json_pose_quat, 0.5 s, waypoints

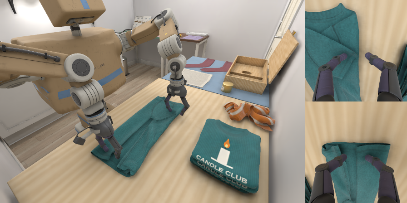R 404 -180 33, 15 1 -99, -99 -5 -15, 46, tips 0 -32 146, 0 31 147. L 472 162 34, 7 0 -100, 100 5 7, 46, tips 0 31 146, 0 -31 146. Base. Camera 718 -332 468, -51 64 -57, 79 61 -1
{"right": {"position": [0.404, -0.180, 0.033], "rotation": [0.054, -0.723, 0.687, -0.053], "gripper": 0.046, "thumb": [0.000, -0.032, 0.146], "index": [0.000, 0.031, 0.147]}, "left": {"position": [0.472, 0.162, 0.034], "rotation": [0.023, 0.688, 0.725, 0.024], "gripper": 0.046, "thumb": [0.000, 0.031, 0.146], "index": [0.000, -0.031, 0.146]}, "base": [0.000, 0.000, 0.000]}

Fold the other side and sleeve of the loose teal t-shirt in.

{"right": {"position": [0.423, -0.178, 0.036], "rotation": [0.113, -0.716, 0.681, -0.107]}, "left": {"position": [0.495, 0.163, 0.039], "rotation": [0.071, 0.685, 0.721, 0.076], "thumb": [0.000, 0.032, 0.146], "index": [0.000, -0.031, 0.147]}}
